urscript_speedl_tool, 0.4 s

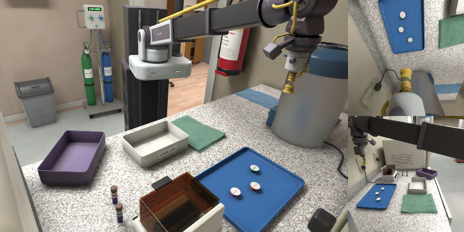R 284 186 483, 7 100 0, -69 5 72, 40. Camera 1350, 3 49 87, 100 -6 0

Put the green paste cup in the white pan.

speedl(in_tool([0.021, 0.030, 0.177, -0.06, 0.06, 0.00]), a=5)
rq_move(0)
